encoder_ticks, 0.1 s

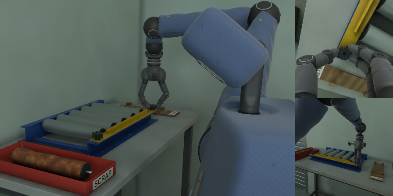R joints 23 132 -24 112 -78 36 88, 391 -748 79, -1 0 -100, 98 17 -1, 22, tips 0 -25 176, 15 19 176, -15 21 177. Torso joints 368. Base. Camera 118 646 416, 20 -96 -21, -98 -22 3
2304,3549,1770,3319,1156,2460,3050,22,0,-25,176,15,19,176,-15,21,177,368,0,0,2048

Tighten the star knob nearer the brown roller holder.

2293,3559,1770,3317,1167,2465,3313,6,0,0,166,15,7,172,-15,5,171,367,0,0,2048
